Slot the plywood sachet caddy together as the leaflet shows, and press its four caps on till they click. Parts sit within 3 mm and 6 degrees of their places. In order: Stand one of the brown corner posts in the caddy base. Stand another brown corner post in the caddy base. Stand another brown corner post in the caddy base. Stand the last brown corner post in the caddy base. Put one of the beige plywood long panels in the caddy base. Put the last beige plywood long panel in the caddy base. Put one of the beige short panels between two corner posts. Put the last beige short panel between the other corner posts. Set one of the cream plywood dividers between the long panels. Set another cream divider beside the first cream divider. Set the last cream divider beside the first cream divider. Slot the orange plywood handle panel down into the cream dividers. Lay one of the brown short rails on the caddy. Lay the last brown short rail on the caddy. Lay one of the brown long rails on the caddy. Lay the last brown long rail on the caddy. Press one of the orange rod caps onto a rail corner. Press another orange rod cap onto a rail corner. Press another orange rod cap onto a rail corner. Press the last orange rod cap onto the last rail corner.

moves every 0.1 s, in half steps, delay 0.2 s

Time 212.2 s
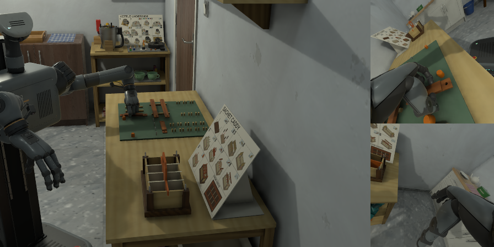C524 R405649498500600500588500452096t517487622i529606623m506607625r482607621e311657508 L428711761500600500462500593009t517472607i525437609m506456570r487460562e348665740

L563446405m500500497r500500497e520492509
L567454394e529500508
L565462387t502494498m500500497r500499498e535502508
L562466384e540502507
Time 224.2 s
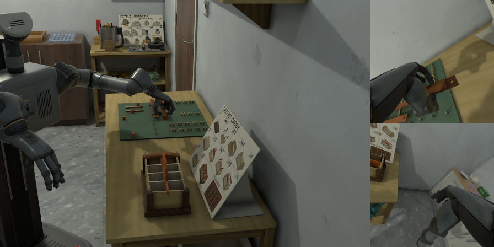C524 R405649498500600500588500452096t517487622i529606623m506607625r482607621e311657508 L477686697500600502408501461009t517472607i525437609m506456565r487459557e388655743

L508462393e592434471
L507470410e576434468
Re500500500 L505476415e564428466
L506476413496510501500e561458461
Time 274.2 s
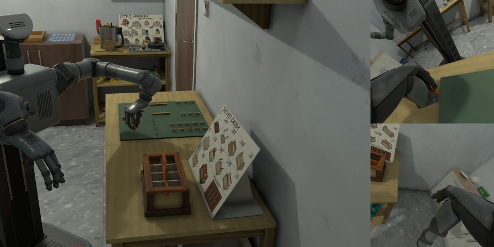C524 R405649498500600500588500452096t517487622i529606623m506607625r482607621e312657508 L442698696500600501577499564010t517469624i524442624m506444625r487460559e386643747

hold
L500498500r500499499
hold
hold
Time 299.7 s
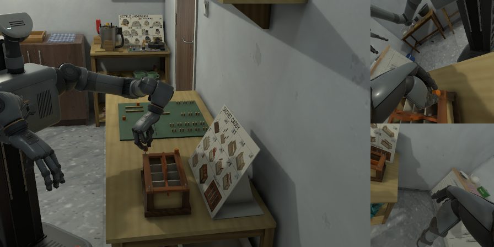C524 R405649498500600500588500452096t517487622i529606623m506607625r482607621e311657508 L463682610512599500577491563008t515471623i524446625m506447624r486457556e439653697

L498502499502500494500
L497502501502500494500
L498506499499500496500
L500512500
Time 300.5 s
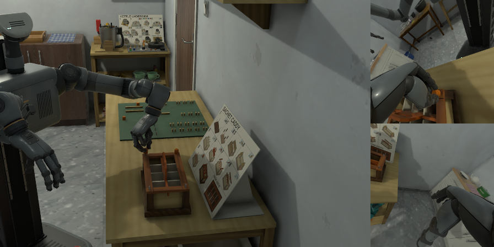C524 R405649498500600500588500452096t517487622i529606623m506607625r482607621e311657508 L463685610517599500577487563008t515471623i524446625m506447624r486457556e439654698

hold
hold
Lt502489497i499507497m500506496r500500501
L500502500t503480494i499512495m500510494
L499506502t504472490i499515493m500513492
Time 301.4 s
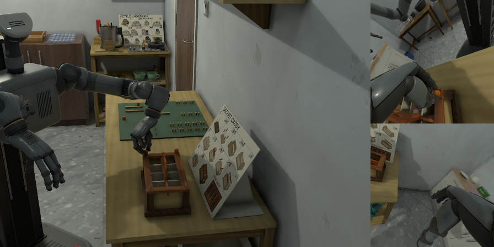C524 R404649498500600500588500452096t517487622i529606623m506607625r482607621e311657508 L463687610517599500577487563006t513470623i524447624m506447623r486457557e438655699

L502526501t508460480i498519490m500516490
hold
hold
L502520501
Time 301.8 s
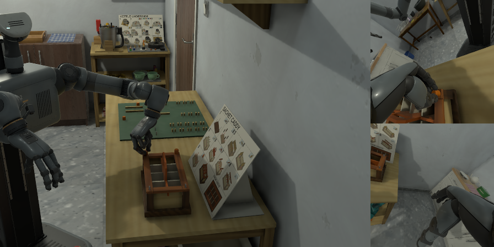C524 R404649498500600500588500452096t517487622i529606623m506607625r482607621e311657508 L463687610518598499577486563006t513469623i524447624m506447623r486457556e438655699

L502512501
L502506501
L502502501
L502500501
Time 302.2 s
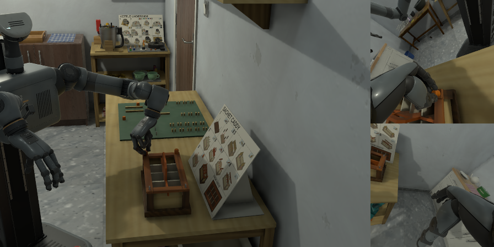C524 R404649498500600500588500452096t517487622i529606623m506607625r482607621e311657508 L463687610517599500577487563005t513469623i524447624m506446623r486457556e438655699

Lt509463482m500518489
hold
Lt509467485i499518492m500517490
Lt508471488i499515493m500515491r500500501
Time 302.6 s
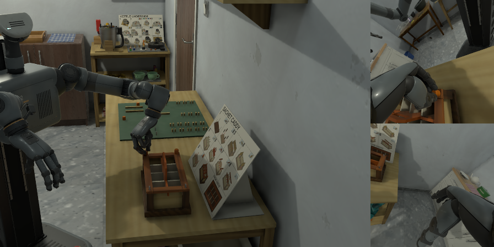C524 R404649498500600500588500452096t517487622i529606623m506607625r482607621e311657508 L463686610517599500577487563005t513467622i524447624m506446624r486457556e438655699

Lt507475491i499514494m500513493
hold
L500500500
L500498500m500513492r500501501
L500496500t506477492i499513494m500512493
Lt506482494i499511495m500510494
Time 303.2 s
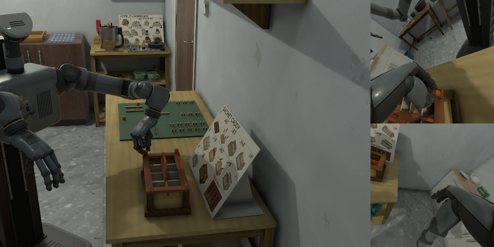C524 R404649498500600500588500452096t517487622i529606623m506607625r482607621e311657508 L463686610516599500577487563005t513468622i524446624m506446624r486458557e438655699

Lt505487496i499508496m500508495r500500501
Lt504493498i500504498m500503498r500500502
Lt503496499i500503499
Lr500500502
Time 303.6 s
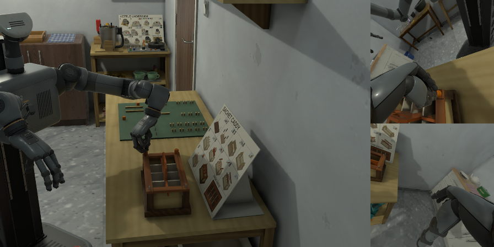C524 R404649497500600500588500452096t517487622i529606623m506607625r482607621e311657508 L463685609517599500577487562000t515463621i524449623m506448623r487458559e438654699

Lt502501501i500501500m500499500r500501502
Lr500501502
Li500501500r500501502
L502504501t501503501i500497501m500496501r500500502
L502504501500500500500t501508501i501490501m500490501r500500504
Lt501511502i501485501m500487502r500500504
L502504501499500502500t501511502i501487500m500489501
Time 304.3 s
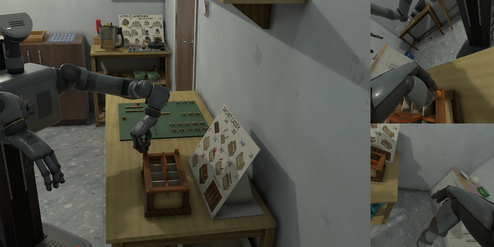C524 R404649498500600500588500452096t517487622i529606623m506607625r482607621e311657508 L463685609517599500577487562003t516464622i524445624m506443624r487459564e439654698

L504504501499500510500t500509501
L506502502501500517500t500504500
L505504504501500522500t500501500
L506504502499500521500t500499500
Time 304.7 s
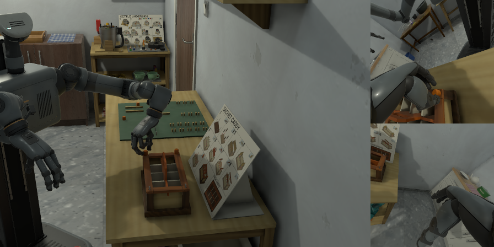C524 R405649498500600500588500452096t517487622i529606623m506607625r482607621e312657508 L463686610510599500578492563026t517475624i525432624m506432625r487459566e439655697

L504502501500500513500
hold
hold
Lt500497500i500502500m500503500
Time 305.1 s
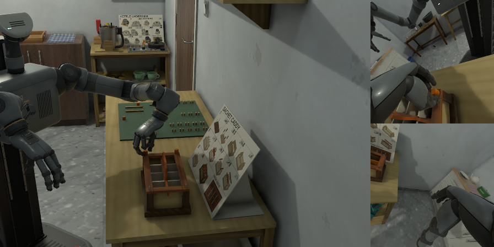C524 R405649498500600500588500452096t517487622i529606623m506607625r482607621e311657508 L464687610500600500578500563026t517474624i525432624m506432625r487459566e439656695

Lt500495500i500504500m500505500
Lm500505500
Lt500496500i500504500m500505500
Lt500501500i500504500m500505500
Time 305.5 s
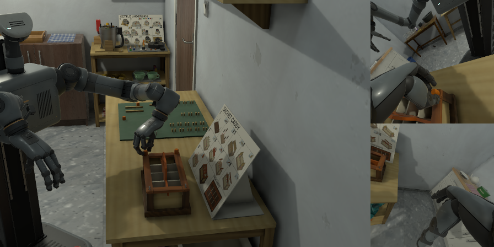C524 R405649498500600500588500452096t517487622i529606623m506607625r482607621e311657508 L464687610500600500578500563018t517471624i525435624m506436625r487459566e439656695

Lt500501500i500504500m500505500
Li500504500m500505500
Li500504500m500505500
Li500505500m500500499
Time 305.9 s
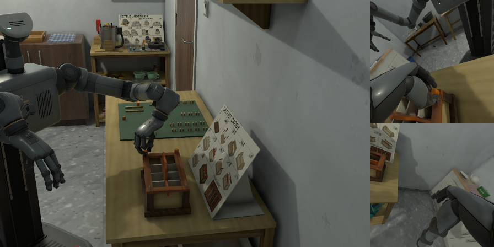C524 R405649498500600500588500452096t517487622i529606623m506607625r482607621e311657508 L464687610500600500578500563014t517471624i525440625m506442625r487459566e439656695

Li500505500
Lt501492498i500503499m500505498
Lt502479494i499509496m500512496r500500498
Lt503473490i499512494m500514494r500500497
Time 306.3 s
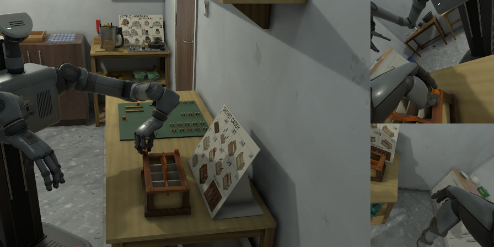C524 R404649498500600500588500452096t517487622i529606623m506607625r482607621e311657508 L463687610500600500578500562012t517471624i524443625m506443624r487459566e439656695

Lt503471489i499514494m500514493
Lt504469486i499516493m500516491r500500497
Lt505466484i499517492m500518489r500500497
Lt506463481i498519491m500521487
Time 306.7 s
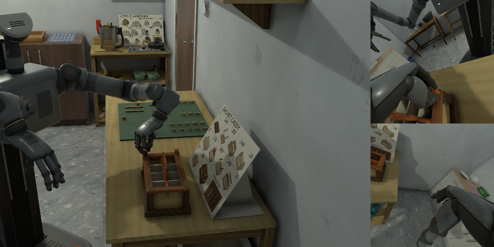C524 R404649498500600500588500452096t517487622i529606623m506607625r482607621e311657508 L464686610500600500578500563007t516467623i524444624m506444625r487459563e439656695

Lt506464482r500500497
hold
L500504500r500499497
L500506500
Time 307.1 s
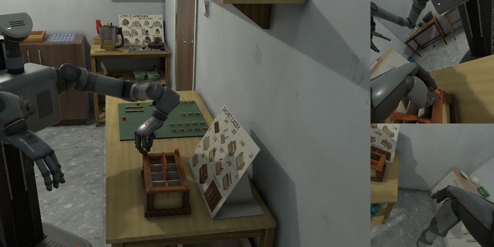C524 R404649498500600500588500452096t517487622i529606623m506607625r482607621e311657508 L464686610500600500578500563005t516466622i524444624m506444625r487459560e439656695

L500510500
L500516500m500522486r500499499
L500522500
L500524500
L502526501t506464481m500520488r500499499
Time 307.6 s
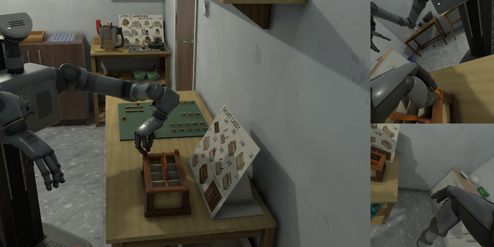C524 R404649498500600500588500452096t517487622i529606623m506607625r482607621e311657508 L464686610501600500578500563005t516466622i524445624m506444625r487458557e439656695

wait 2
L502530501
L502534501
L502536501
L502538501
hold
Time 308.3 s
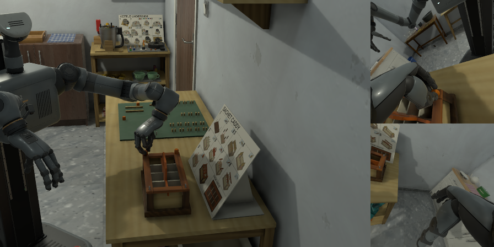C524 R404649498501600500588500452096t517487622i529606623m506607625r482607621e311657508 L464687610501600499578500563006t515466622i524445624m506444625r486457556e439656695

hold
L502530501
L502520501
L502514501
L502508501e503494503
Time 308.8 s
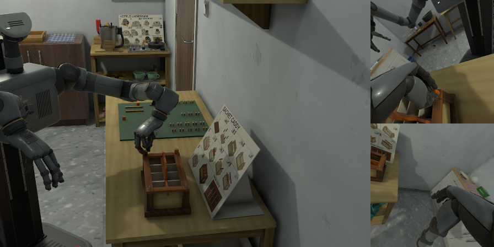C524 R404649498500600500588500452096t517487622i529606623m506607625r482607621e311657508 L464687610501600500578500563005t515466622i524445624m506444625r486457556e439656695

L502504501
L500500500
L500500500
hold
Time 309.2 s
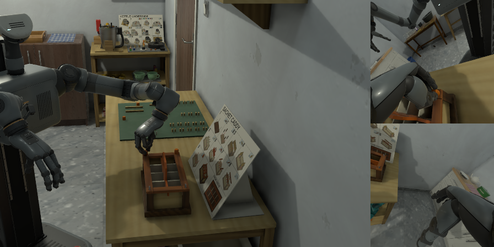C524 R404649498500600500588500452096t517487622i529606623m506607625r482607621e312658508 L464686610500600500578500563004t515465622i524445624m506444625r486457556e440655695

Lt506472487i499515493m500519489
L500504500
Lt506473486m500520488
Lt507472485i499516492m500520487
hold
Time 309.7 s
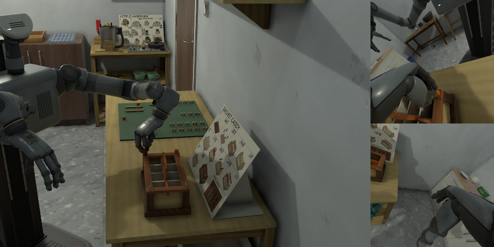C524 R404649498500600500588500452096t517487622i529606623m506607625r482607621e312658508 L464686610501600500578499563000t515459620i524446623m506444626r486457556e440655695

L500500500
L500498500
L500496500t506474486i499515493m500519488
Lt505480491i499511495m500516491
hold
Lt506477489i499514494m500518489
Lt506473486i499515493m500520488
